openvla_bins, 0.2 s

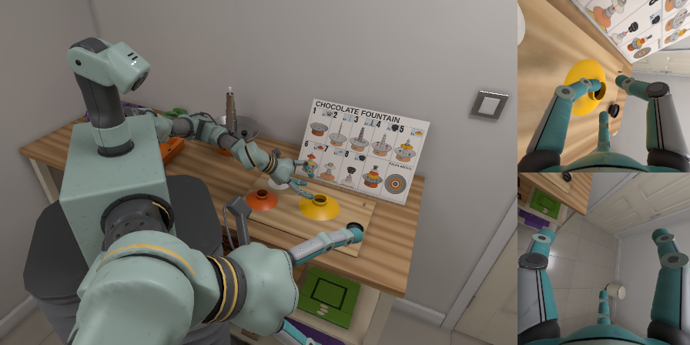R 72 143 438, 69 20 70, 70 8 -71, 142, tips 0 -82 147, 71 41 147, -71 41 147. L 164 33 1187, 80 36 48, 46 -88 -11, 54, tips 0 28 147, 12 -7 147, -54 -31 148. Camera 820, 0 -81 -59

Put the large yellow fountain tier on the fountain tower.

128 128 128 128 128 128 255 128 128 128 128 128 128 128 128 128 128 128 128 128 128 128 102 128 128 128 128 128 128 128 128 128
